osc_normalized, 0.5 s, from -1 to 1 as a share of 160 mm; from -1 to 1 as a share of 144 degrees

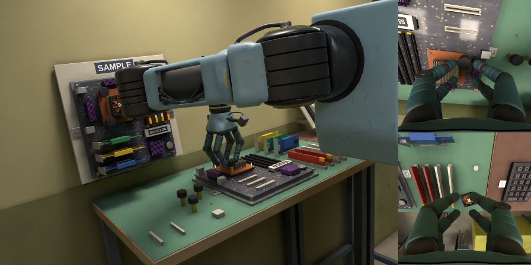R 385 -326 126, 0 0 -100, 0 -100 0, 16, tips 19 -16 131, 19 16 131, -19 16 131, -19 -17 131. L 458 65 74, 0 0 -100, -11 99 0, 26, tips 19 22 131, 19 -21 131, -19 -21 131, -19 22 131. Base. Camera -227 592 350, 82 -54 -22, -57 -82 -11

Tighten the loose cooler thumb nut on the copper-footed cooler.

[0.000, 0.000, 0.000, 0.000, 0.000, 0.000, 0.71, 0.000, 0.000, 0.000, 0.000, 0.000, 0.000, 0.000, 0.000, 0.000, 0.000, 0.000, 0.000, -0.012, -0.057, -0.003, 0.000, -0.001, -0.201, 0.72, 0.000, -0.040, -0.014, 0.000, 0.065, -0.026, 0.000, 0.074, -0.028, 0.000, -0.077, -0.025, 0.000, 0.000, 0.000]
